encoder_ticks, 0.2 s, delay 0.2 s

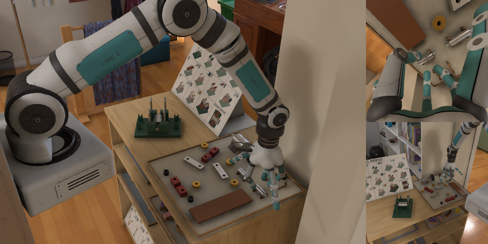R joints 21 55 90 0 35 -9, 599 -204 58, 0 0 -100, 98 -22 0, 36, tips 0 -30 147, 110 -36 131, 14 19 146, -14 19 147, -113 -37 128. Torso joints 742. Base. Camera -127 -704 842, 53 64 -55, 77 -64 -1
2286,2674,3072,2053,2445,1951,36,0,-30,147,110,-36,131,14,19,146,-14,19,147,-113,-37,128,742,0,0,2048

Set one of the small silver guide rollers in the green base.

2286,2707,3058,2053,2425,1951,31,0,-23,147,113,-37,129,13,19,146,-14,18,147,-113,-37,129,742,0,0,2048
